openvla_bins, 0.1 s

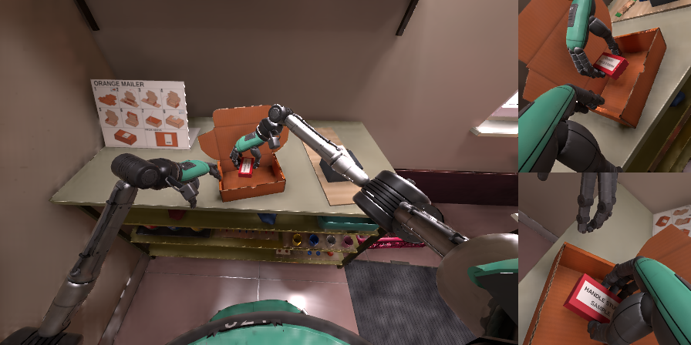R -45 -26 629, -2 69 72, -100 -6 3, 43, tips 15 19 124, 21 77 125, 4 77 125, -12 77 122, -27 73 109. L -161 52 524, 2 63 78, -47 69 -55, 96, tips 15 12 123, 21 -105 125, 4 -107 126, -12 -107 122, -28 -105 102. Base. Head -7 44. Camera 548, 1 -68 -73

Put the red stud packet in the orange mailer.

125 127 128 129 126 125 74 128 128 128 128 128 128 128 128 128 128 128 128 128 128 128 128 128 128 128 128 128 255 128 128 128 128 128 128 128 128 128 128 128 128 128 128 128 128 128 128 128 128
